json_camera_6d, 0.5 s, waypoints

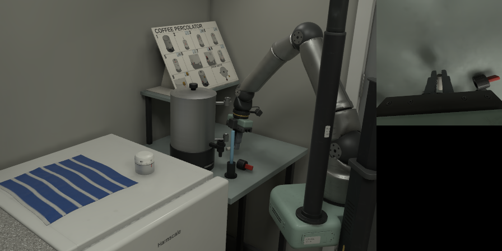R 194 83 1663, -14 96 25, 53 29 -80, 11. Base. Camera 686, 1 -94 -34
{"arm": {"position": [0.194, 0.083, 1.663], "rotation": [0.836, -0.018, 0.548, 0.530, 0.286, -0.799], "gripper": 0.011}, "base": [0.000, 0.000, 0.000]}

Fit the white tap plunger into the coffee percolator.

{"arm": {"position": [0.230, -0.045, 1.591], "rotation": [0.631, -0.508, 0.587, 0.756, 0.231, -0.612], "gripper": 0.000}, "base": [0.000, 0.000, 0.000]}
